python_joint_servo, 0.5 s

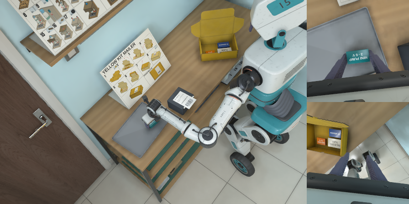R joints 148 61 -119 135 121 -79 107, 309 -201 182, 11 13 -98, -63 -76 -17, 59. L joints 121 109 -115 97 83 -79 -8, 342 621 21, 28 2 -96, 5 -100 0, 71. Torso joints 252. Base. Camera -392 933 1400, 50 -24 -83, -62 -77 -15
right.servo_j([2.577, 1.068, -2.080, 2.361, 2.114, -1.386, 1.860])
right.gripper.move(0.059)
left.servo_j([2.112, 1.910, -2.012, 1.685, 1.445, -1.385, -0.146])
left.gripper.move(0.071)
torso.move(0.252)
base.move(0.000, 0.000, 0.000)

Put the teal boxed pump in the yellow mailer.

left.servo_j([2.112, 1.898, -1.940, 1.690, 1.459, -1.457, -0.147])
left.gripper.move(0.066)
